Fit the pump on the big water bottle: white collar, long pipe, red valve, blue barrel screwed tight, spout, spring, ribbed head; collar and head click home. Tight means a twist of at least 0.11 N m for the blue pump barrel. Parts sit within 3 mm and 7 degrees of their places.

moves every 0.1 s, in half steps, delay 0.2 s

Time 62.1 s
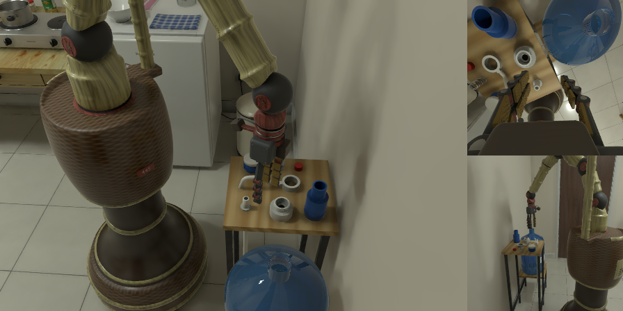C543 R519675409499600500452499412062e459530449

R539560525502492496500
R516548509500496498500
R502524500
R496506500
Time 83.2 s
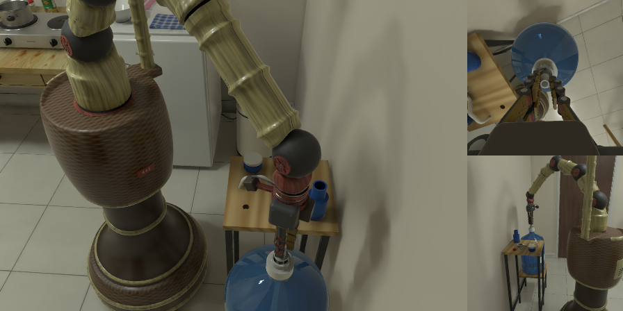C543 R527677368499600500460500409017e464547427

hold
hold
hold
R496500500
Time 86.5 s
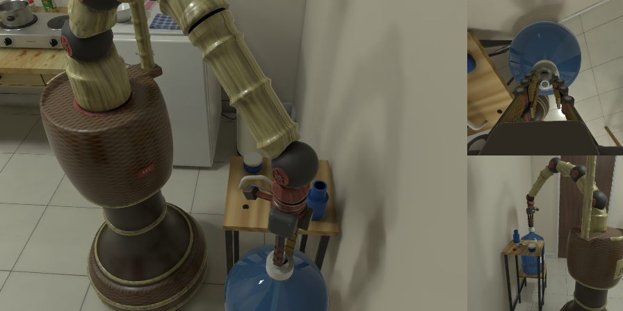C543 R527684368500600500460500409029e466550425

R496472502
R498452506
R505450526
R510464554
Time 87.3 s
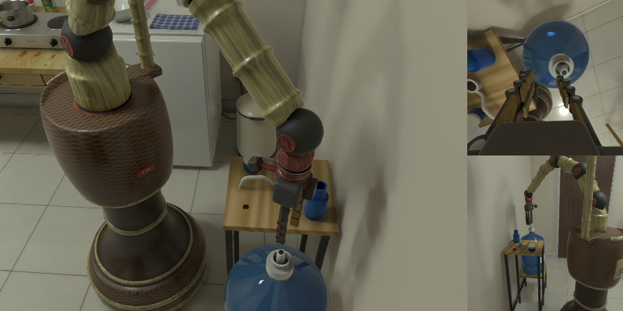C543 R529674378500600500459500409046e464542433

R524508603
R522512603
R522514603
R522516603
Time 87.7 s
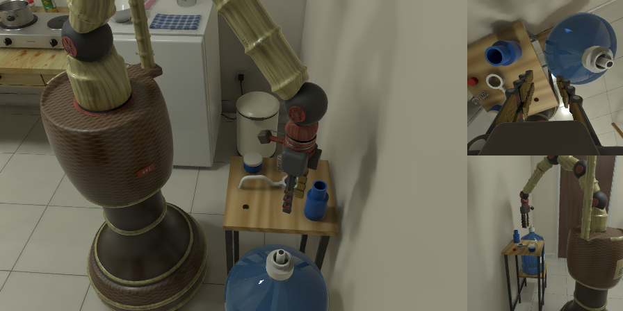C543 R536676404499600500459499409046e467538444

R524518601
R524520601
R522522601
R522526601
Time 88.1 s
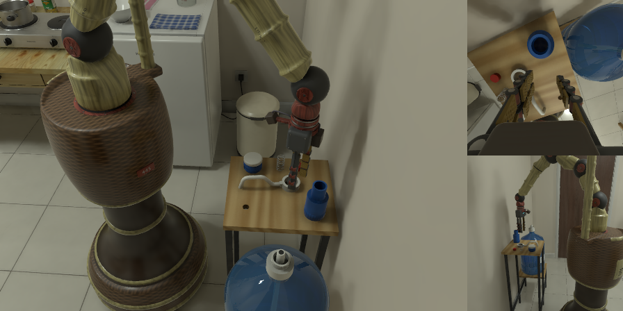C543 R541681426499600500459499409046e471538455

R522528599500498498500
R522532597
R519540591502500498500
R517546579
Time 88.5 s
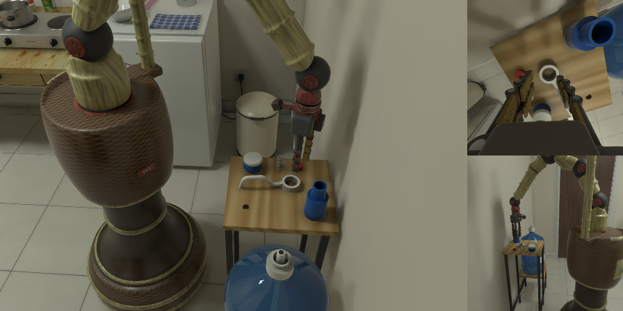C543 R546687448499600499460499408046e476540465

R510546548
R503538520
R498520504
hold
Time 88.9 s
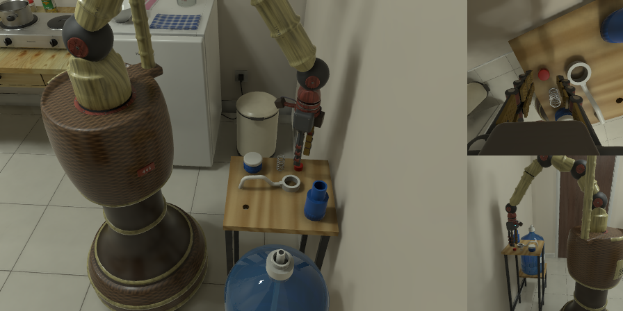C543 R550697462499600499460499408046e483546473

hold
hold
R498506502
R500516502
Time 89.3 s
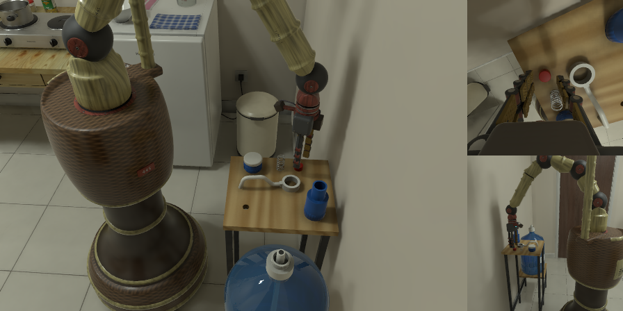C543 R550699462500600500460500408046e484548473

R498522500
R498524500500500500475
R496520500
R498512500
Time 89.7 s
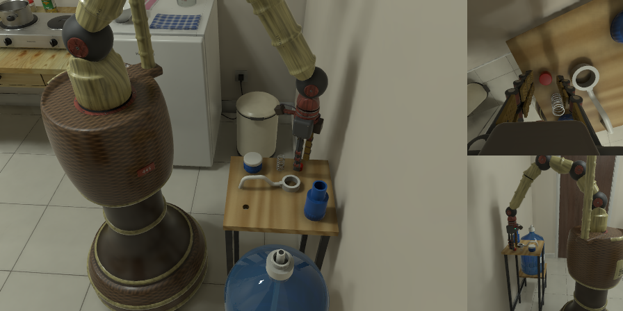C543 R550703462500600500460500408046e486550472

Re514504499
R496498500
hold
hold
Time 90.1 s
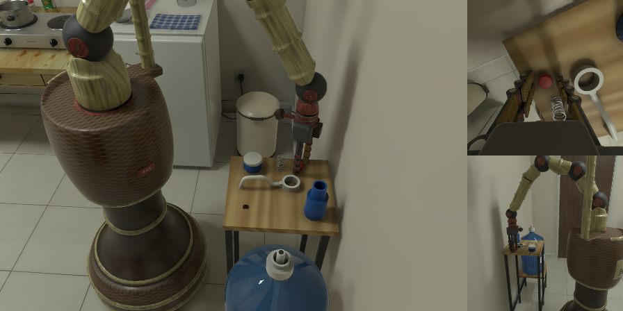C543 R550706462500600500460500408043e488552472

hold
hold
hold
R498484500500500498493
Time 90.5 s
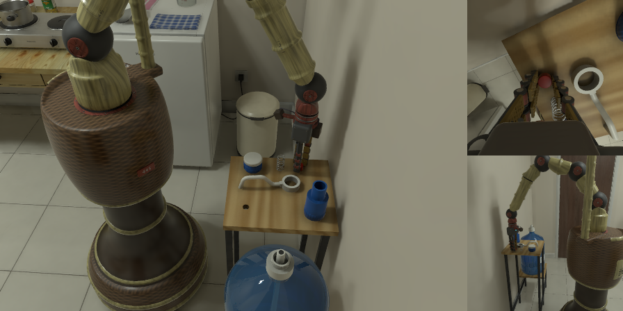C543 R550706462500600500460500408026e488552472

R498470500500500498504
R498454500
R496444502
R498442502
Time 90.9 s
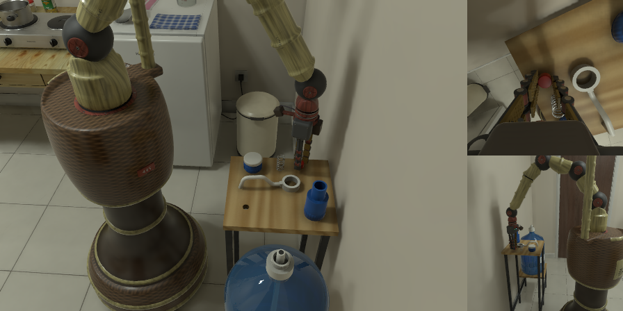C543 R550704462501600500460500408026e486550472

R496452500
R498470500
hold
hold
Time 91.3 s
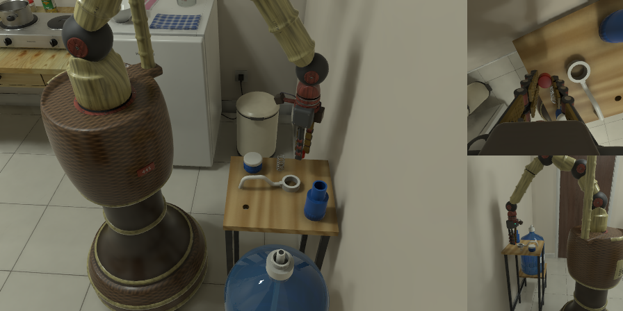C543 R550692462501600500460500408026e481543473

hold
hold
hold
R491484478
R484470451
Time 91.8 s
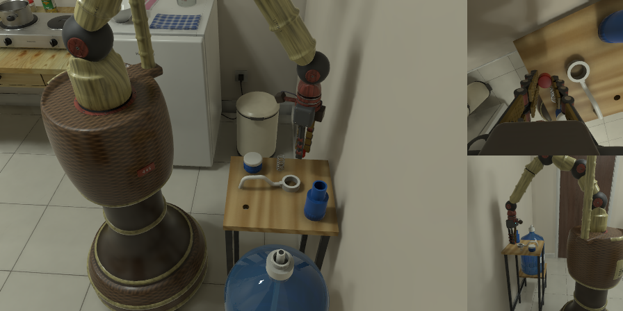C543 R550692462500600500460500408026e481543473

R477462423500500500500
R472464405
R472466397
R472470397
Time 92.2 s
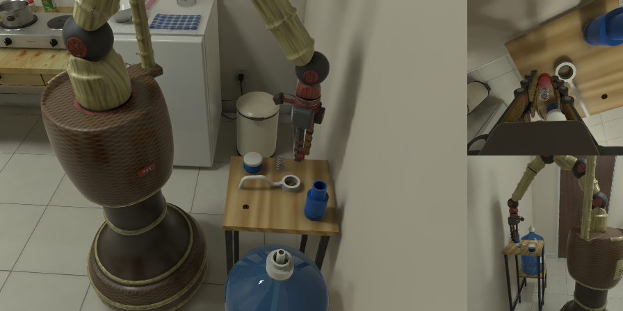C543 R548688456501600500460501408026e478540468

R472472397498500502500
R470472397
R470472397
R470474397
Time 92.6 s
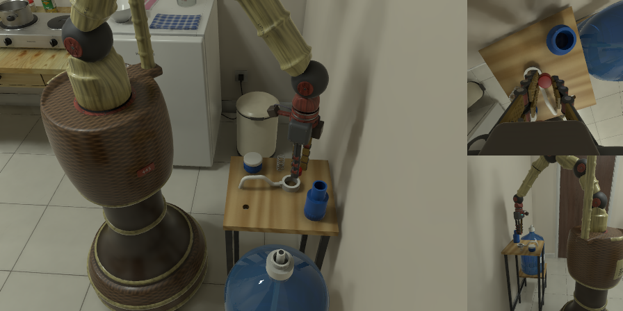C543 R543682433501600501460501408026e472537458

R472474395
R470476395
R472476395
R472478397
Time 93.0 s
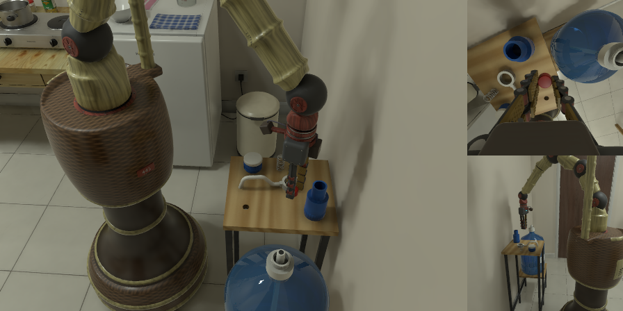C543 R536676408500600500460500408026e468537447

R470480397
R470484397
R474488405
R477498423
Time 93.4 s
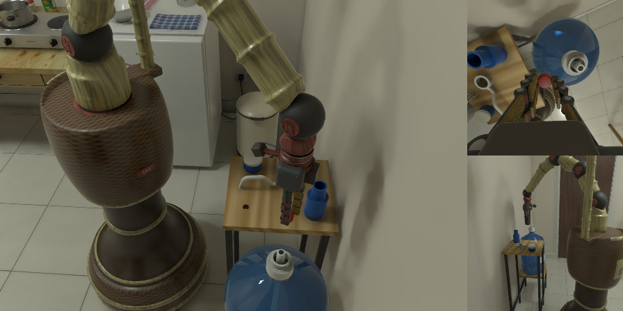C543 R531672385500600500460500408026e464539437

R486512455
R495520486
R498514500
hold
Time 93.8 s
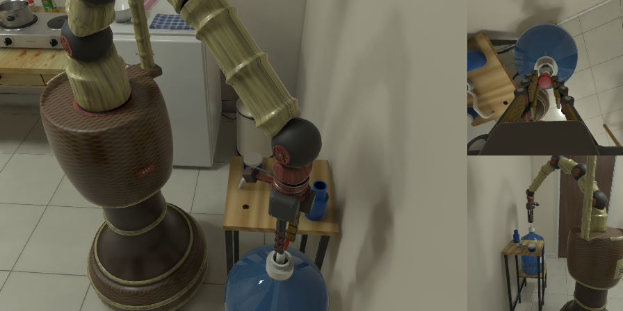C543 R527672368500600501460501408026e463544428

hold
hold
R498506500
R498514500500500498500
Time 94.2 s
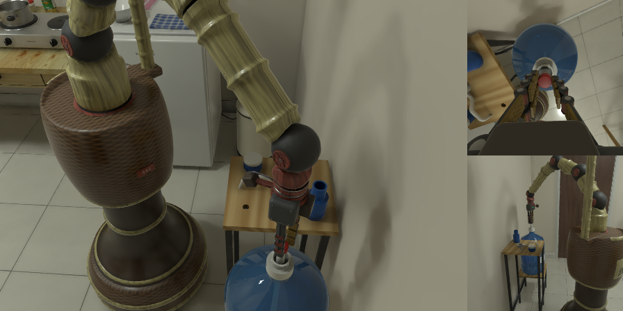C543 R527675368500600500460500408026e463545428

R498516500
R496512500
R496512502
R496512502
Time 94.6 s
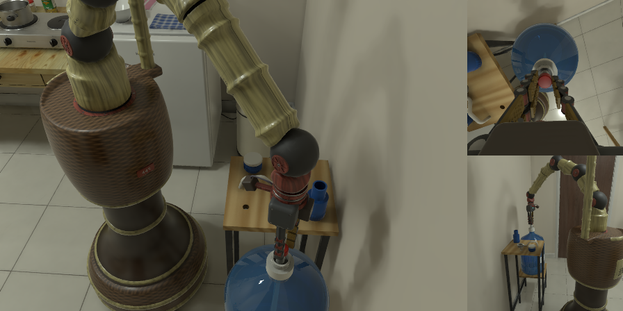C543 R527677368501600500460500408026e464546427

R498510500
R498506500
hold
R496498502
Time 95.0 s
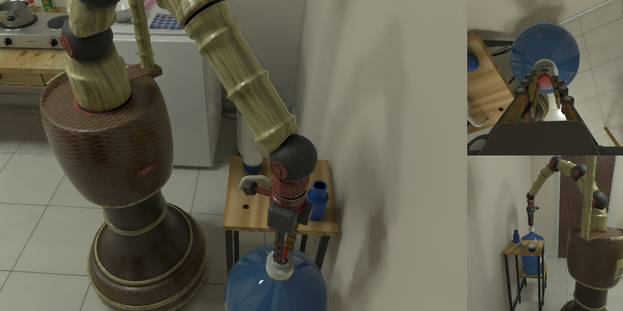C543 R527680368501600500460500408026e464548426

hold
hold
R498498500500500500510
R498498500500500500506
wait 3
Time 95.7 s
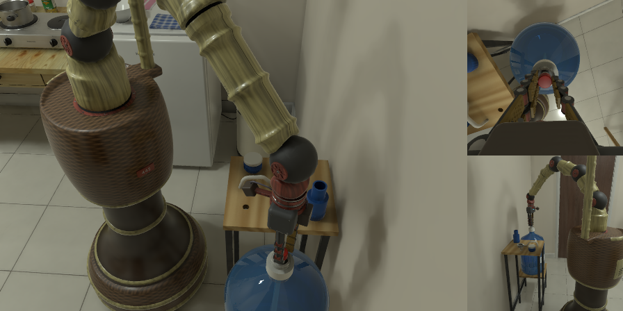C543 R527681368501600500460500408026e465548426

hold
R496494502500500500505
hold
hold
